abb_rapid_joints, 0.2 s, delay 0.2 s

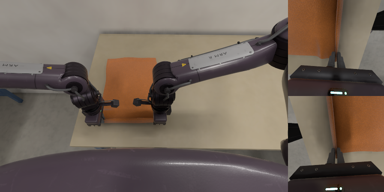R joints 92 22 -116 115 -66 -8 91, 343 -59 234, -2 0 -100, 100 -1 -2, 6. L joints 95 49 -122 124 -64 -12 71, 338 192 234, -2 0 -100, -100 0 2, 6. Torso joints 816. Base. Head 0 60. Camera 123 1 830, 49 0 -87, 0 -100 0
T_ROB_R: MoveAbsJ [91.9,21.8,-116.4,114.8,-65.7,-8.0,91.0], vmax, fine, tool0;
T_ROB_R: g_MoveTo 6.2;
T_ROB_L: MoveAbsJ [94.7,49.3,-122.2,124.3,-64.4,-12.2,71.0], vmax, fine, tool0;
T_ROB_L: g_MoveTo 6.4;
Set_torso [816.0];
Set_base [0.0,0.0,0.0];
Set_head [0.0,60.1];

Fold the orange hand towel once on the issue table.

T_ROB_R: MoveAbsJ [95.4,22.4,-114.5,111.9,-67.4,-1.4,88.0], vmax, fine, tool0;
T_ROB_R: g_MoveTo 7.3;
T_ROB_L: MoveAbsJ [97.9,48.6,-119.4,121.2,-67.8,-5.3,69.7], vmax, fine, tool0;
T_ROB_L: g_MoveTo 7.6;
Set_base [-0.1,0.0,0.0];
Set_head [-0.1,60.2];
